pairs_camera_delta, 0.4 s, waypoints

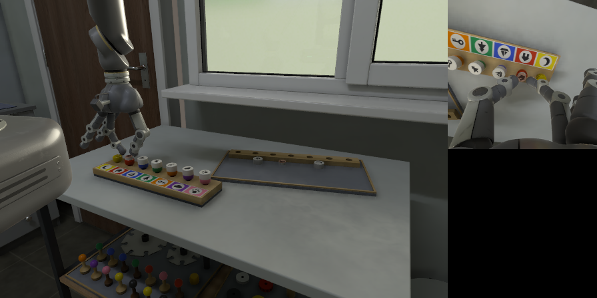R -264 -4 819, 2 94 34, -94 -10 33, 15, tips 0 -20 176, 30 120 161, 0 18 178, -30 121 160. Base. Camera 351, -2 -94 -35

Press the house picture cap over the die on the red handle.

position x=+141 y=-17 z=+8 grip=+1 thumb thumb_x=+0 thumb_y=-1 thumb_z=+0 index index_x=+0 index_y=+5 index_z=-5 middle middle_x=+0 middle_y=+0 middle_z=+0 ring ring_x=+0 ring_y=+3 ring_z=-3 | base forward=+0 left=+0 turn_left=+0.0
